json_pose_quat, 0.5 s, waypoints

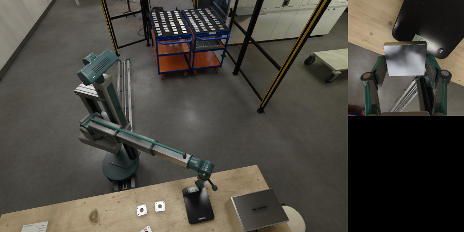R 194 935 119, 0 0 -100, 84 -54 0, 62. Base. Camera 599 883 1263, -59 -20 -78, -33 95 0
{"arm": {"position": [0.194, 0.935, 0.119], "rotation": [0.001, -0.877, -0.481, 0.000], "gripper": 0.062}, "base": [0.000, 0.000, 0.000]}

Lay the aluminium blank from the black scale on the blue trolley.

{"arm": {"gripper": 0.053}, "base": [-0.018, -0.010, 0.018]}
